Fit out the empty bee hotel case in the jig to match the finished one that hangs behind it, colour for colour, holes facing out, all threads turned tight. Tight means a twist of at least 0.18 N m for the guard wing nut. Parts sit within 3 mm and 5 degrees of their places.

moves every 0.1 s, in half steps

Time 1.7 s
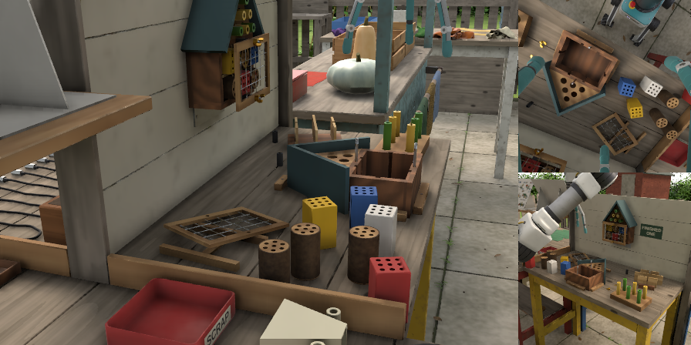C519 R562535516500600500461500408175t500404700i583548700m417548700e631466573

R502498496
R499502511500492500500t500506500i495497500m505497500
R497508534500480500500t500512500i490494500m510494500
R493516564500464500500t500512500i490494500m510494500
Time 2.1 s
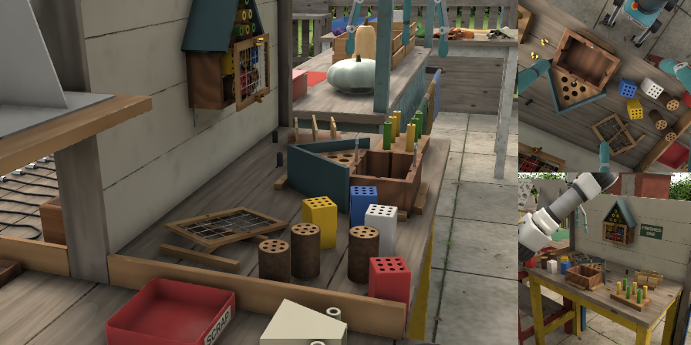C519 R562536519500600500466500406160t500414700i575543700m425543700e631467574

R490522589500452500500t500511500i491495500m509495500
R488528606500442500500t500511500i490495500m510495500
R487528612502438501500t500511500i491495500m509495500
R486530615502436501500t500511500i491495500m509494500
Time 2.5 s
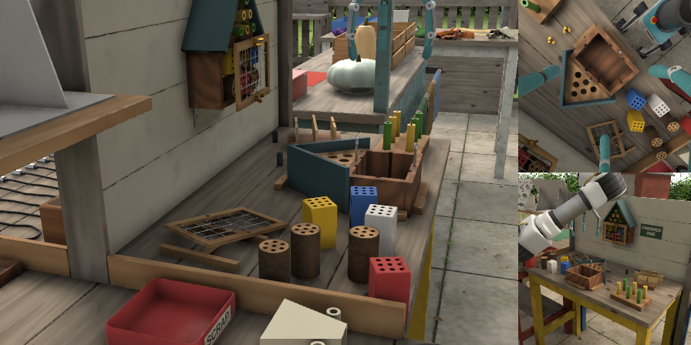C519 R560540535500600499496499400132t500429700i563537700m437536700e634475583

R486530615502436501500t500511500i491494500m509494500e526552546
R486530615502436501500t500511500i491494500m510494500e526550542
R487530616502436501500t500511500i490494500m510495500e526546537
R487530616502436501500t500511500i490495500m510495500
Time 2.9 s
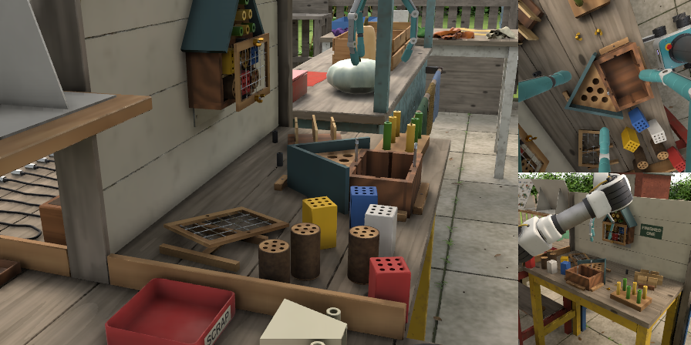C519 R557545554500600499530500405103t500444700i551529700m450529700e638483589

R487530616502434501500t500511500i490495500m510494500
R486530615502434501500t500512500i490494500m510494500
R486530615502434501500t500512500i490494500m510494500
R486528615502436501500t500512500i490494500m510494500
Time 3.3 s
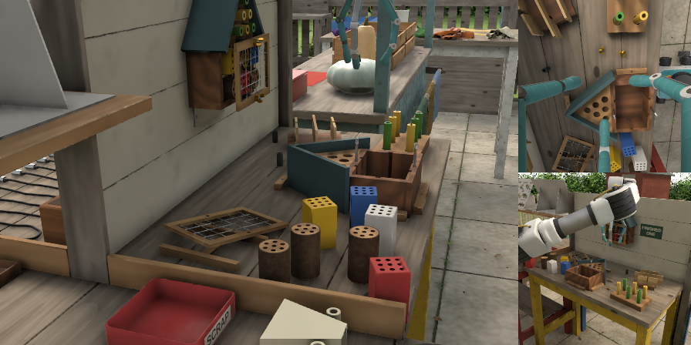C519 R555549570500600499558500418076t500458700i539523700m461522700e641490594

R487530616503436499500t500512500i489494500m511494500
R487528616502436501500t500513500i489494500m511494500
R487530616502434501500t500513500i489494500m511494500e499526511
R486530615502434501500t500506500i489494500m511494500
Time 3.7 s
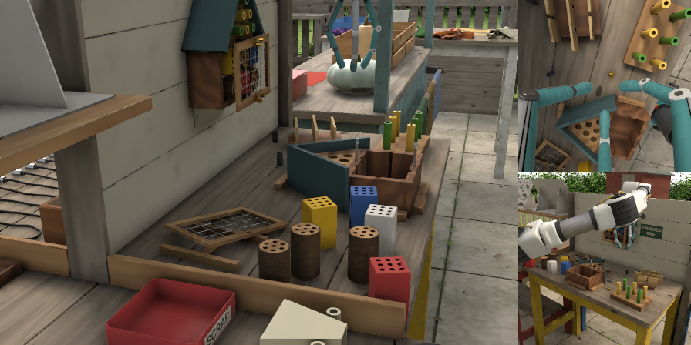C519 R553554589500600499582500443043t500475700i525515700m475515700e641495597

R486528615502434501500t500506500i495497500m505497500
R486528614502436501500i495497500m505497500
R486528609502438501500t500507498i493495498m507495498
R490524598502446501500t500516495i480488493m520488493
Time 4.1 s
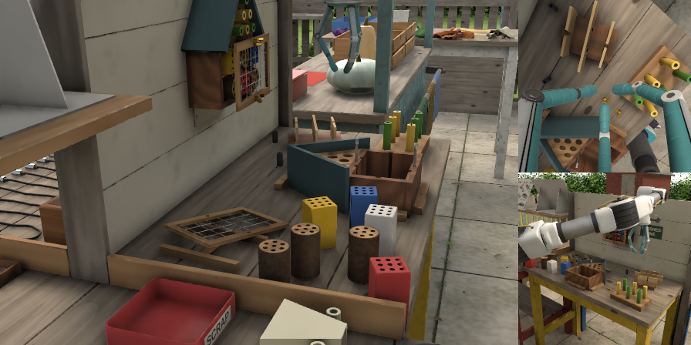C519 R551560610500600499598500478020t500484698i514508699m486508699e639499597

R493520579502454501500t500499500i500500501m499500500
R496512554502468501500i506504502
R498504528i510506503
Rm497502501
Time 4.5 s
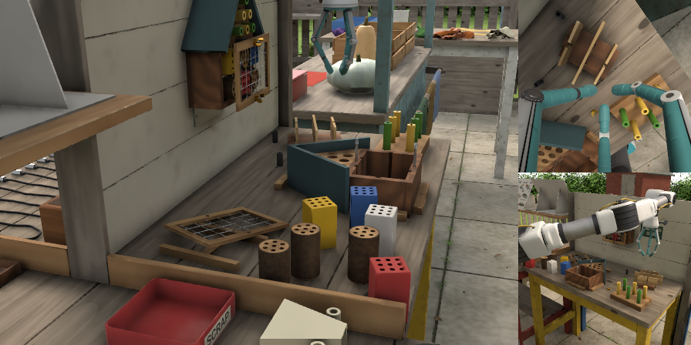C519 R550562619500600500600500495025t500481699i516509699m483509699e636501597

hold
hold
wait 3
R503494495
R504494493
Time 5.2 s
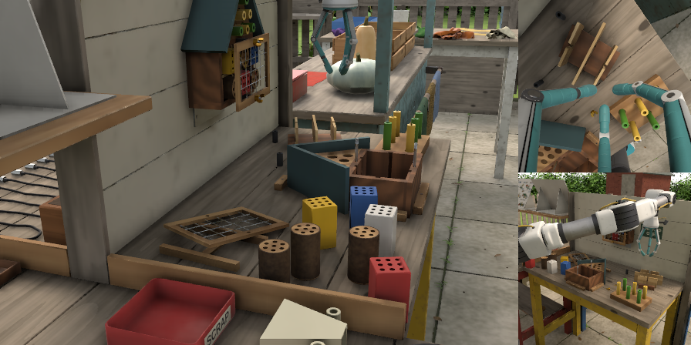C519 R550562619500600500600500495026t500481699i517510699m483509699e636501597

hold
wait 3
R502498496
R502500496e494496499
Re496492498
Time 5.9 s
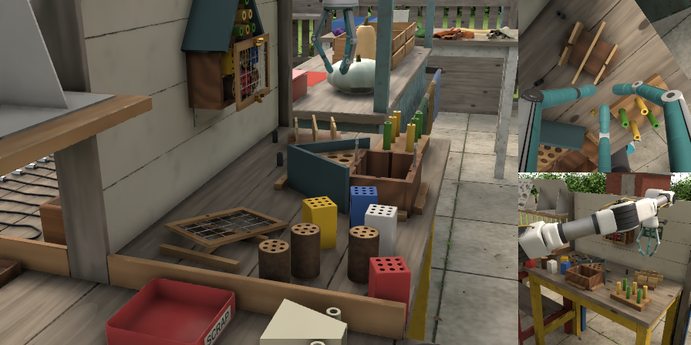C519 R550562618500600500600500495026t500481699i517510699m483509699e637501597

Re496486498
Re496484498
Re496484500
Re496480500
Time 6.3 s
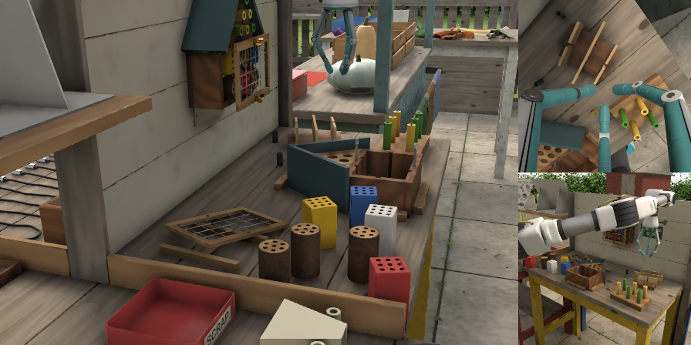C519 R550562618500600500600500495026t500481699i517510699m483509699e637498597

Re497474501
Re498470499
Re498470499
Re498470499
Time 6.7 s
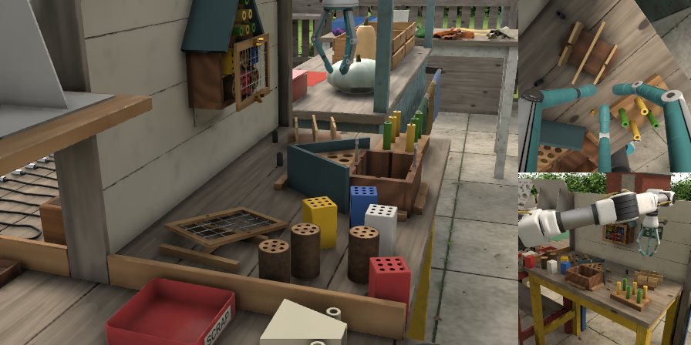C519 R550562618500600500600500495026t500481699i517510699m483509699e637493597

Re496472500
Re496470500
Re496470500
R501496498e496472500
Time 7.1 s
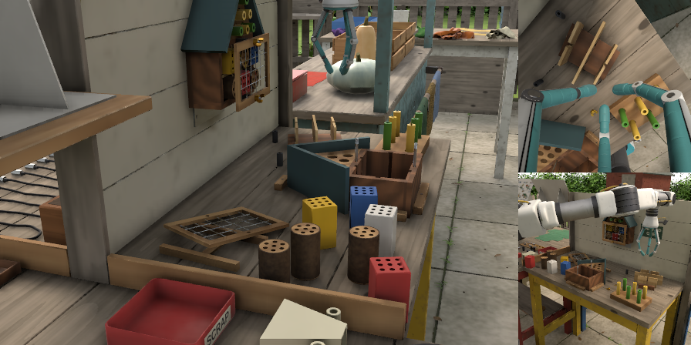C519 R550562618500600500600500495026t500481699i517510699m483509699e637487596

Re496478500
Re496484500
R502496496
Re496494500
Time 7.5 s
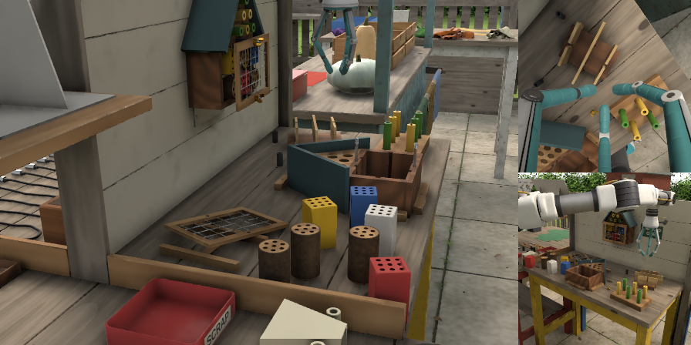C519 R550562619500600500600500495026t500481699i517510699m483509699e637484596

hold
hold
hold
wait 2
R504494497 B500500501
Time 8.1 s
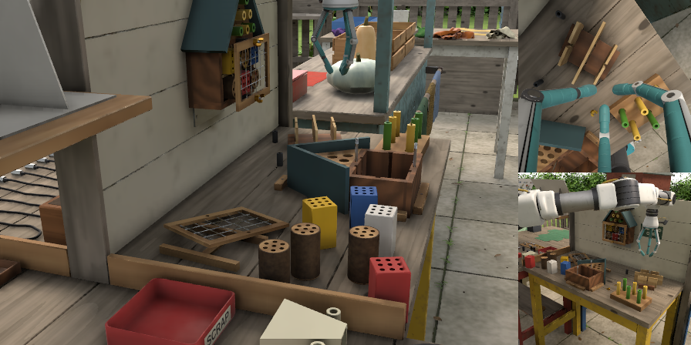C519 R550562618500600500600500495026t500481699i517510699m483509699e637483597

R507494499 B500499503
R513496502500502500500 B500499505
R517496506 B500499507
R522498511500504500500 B499498508
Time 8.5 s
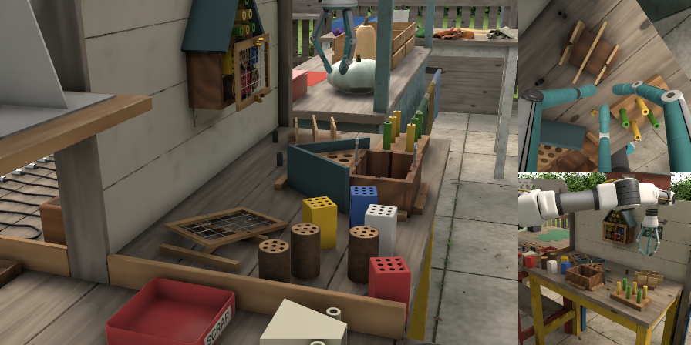C519 R549562618500600500600500496026t500481699i517510699m483509699e637483597

R526496511500506500500 B499498510
R531496513500506500500 B499497512
R536496518500508500500 B500497514
R538498519500508500500 B500497515
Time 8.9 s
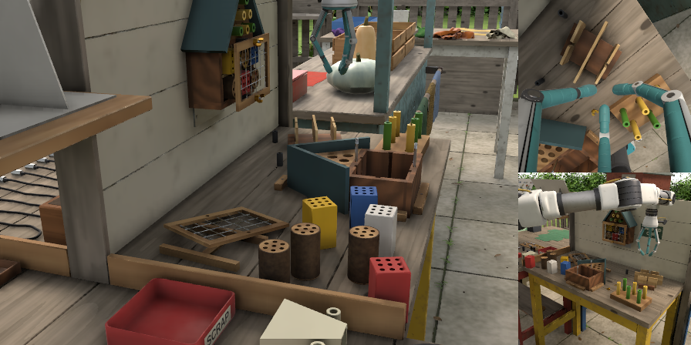C519 R549562618500600500600500496026t500481699i517510699m483509699e637483599

R545498522500508500500 B500497517
R548496521500508500500 B499496518
R551496523502510501500 B499496520
R554496526500512500500 B499496521
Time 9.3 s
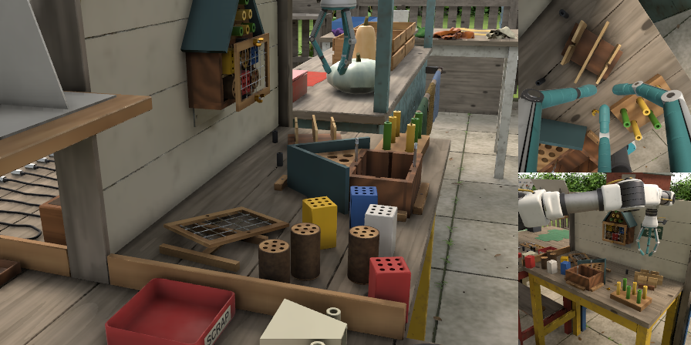C519 R548562618500600500600500497026t500481699i517510699m483509699e637483602

R555496529500512500500 B499496522
R558496531501512498500 B499495523
R563496531501512498500 B499495524
R565496532500512500500 B499495524
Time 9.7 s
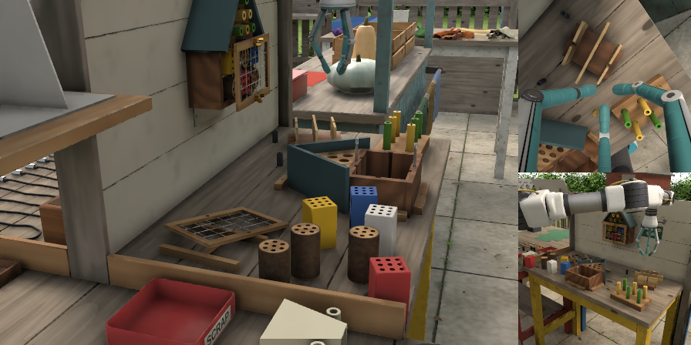C519 R548562617500600500600500496026t500481699i517510699m483509699e637484605

R566498533500512500500 B499495525
R567498535500514500500 B499494526
R566498533500514500500 B499494526
R567496535500514500500 B499495526
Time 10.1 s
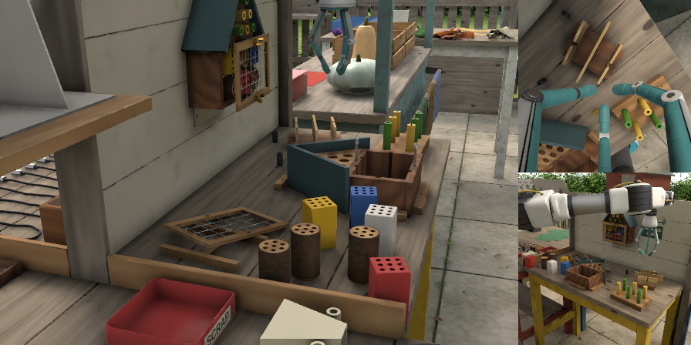C519 R548562617500600500600500497026t500481699i517510699m483509699e637486608

R567496535500512500500 B499495526
R568496534501512498500 B499495526
R566496533501512498500 B499494525
R566498534500514500500 B499495525
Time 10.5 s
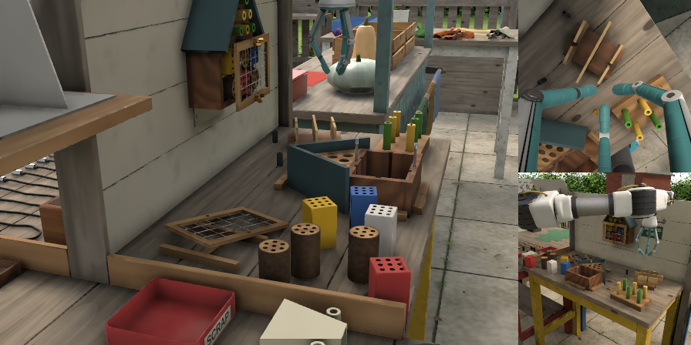C519 R547562617500600500600500497026t500481699i517510699m483509699e637488611

R564498534500514500500 B499495524
R564498534500512500500 B499495524
R561496530500512500500 B499495523
R559496529500512500500 B499495522
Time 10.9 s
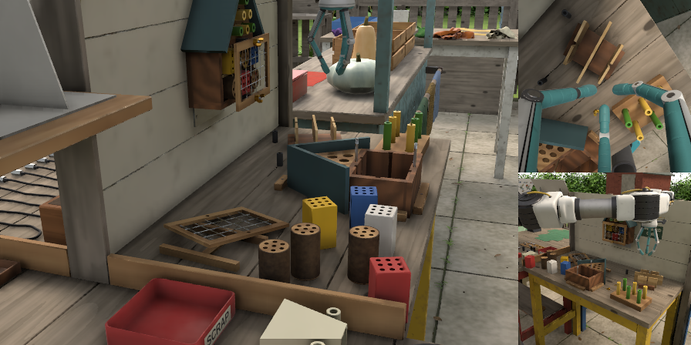C519 R547562617500600500600500497026t500481699i517510699m483509699e638491614

R557498528501512498500 B499496520
R554496526500510500500 B499496519
R550496525500510500500 B499496518
R545496522500508500500 B499496517
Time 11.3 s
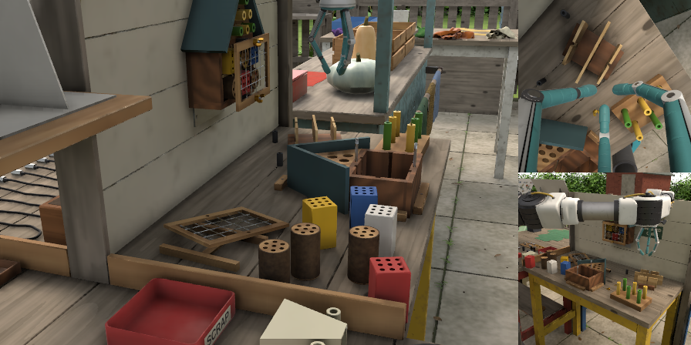C519 R548562617500600500600500496026t500481699i517510699m483509699e638495617

R541498520500508500500 B499497516
R538498519501506498500 B500498514
R535496515500506500500 B500498512
R530496512500506500500 B500498510
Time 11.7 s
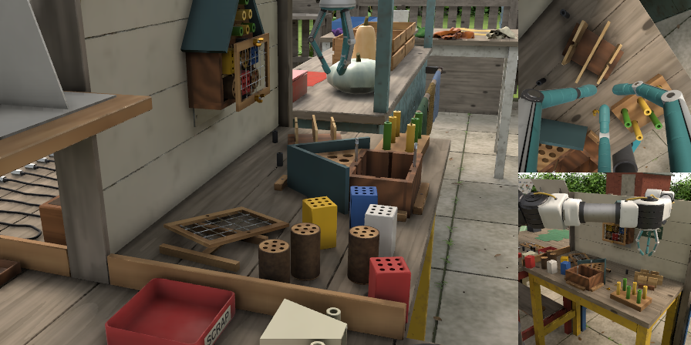C519 R548562617500600500600500497026t500481699i517510699m483509699e637497618

R526496511 B499498508
R522498511500504500500 B500498507
R517498506 B500499505
hold
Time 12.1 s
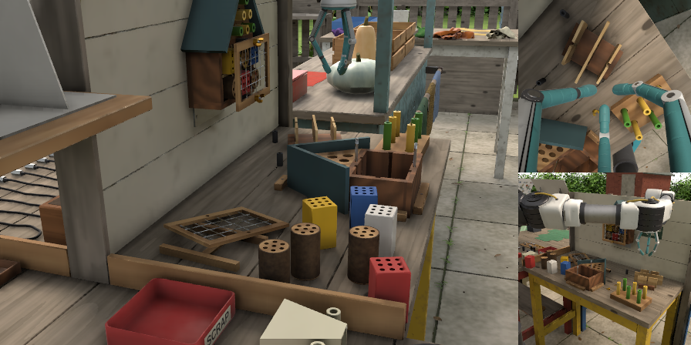C519 R548562617499600500600501496026t500481699i517510699m483509699e638499618

hold
R505494498
hold
hold
